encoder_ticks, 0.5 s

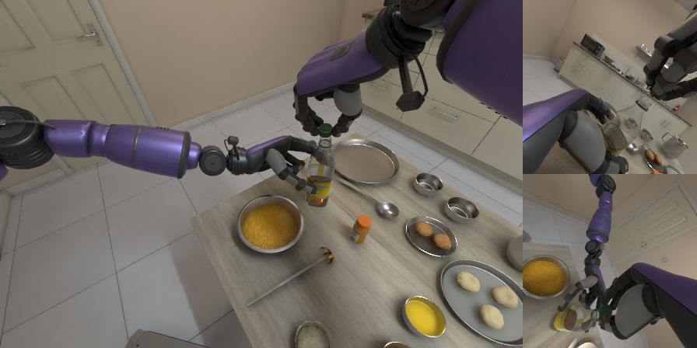R joints -28 117 54 97 128 -61 -53, 785 -483 321, 31 -10 -95, 31 95 0, 26, tips 26 54 217, 42 105 219, 10 107 219, -18 76 98, -39 73 89. L joints 108 -10 -118 67 139 9 50, 803 -478 129, -25 -91 -34, -96 26 1, 110, tips 26 -14 218, 42 -150 220, 11 -151 219, -17 -71 115, -37 -68 105. Torso joints 259. Camera 259 -457 679, 67 20 -72, 22 -97 -7
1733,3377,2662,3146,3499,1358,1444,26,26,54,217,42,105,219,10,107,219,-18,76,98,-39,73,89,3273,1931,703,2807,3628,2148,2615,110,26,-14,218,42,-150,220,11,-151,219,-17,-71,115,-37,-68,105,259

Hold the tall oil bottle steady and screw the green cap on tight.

1727,3381,2664,3135,3511,1347,1438,11,28,78,210,39,93,215,10,95,214,-18,76,98,-38,73,89,3282,1927,690,2810,3640,2158,2618,85,26,-28,218,42,-137,220,11,-137,219,-17,-71,115,-36,-68,105,259
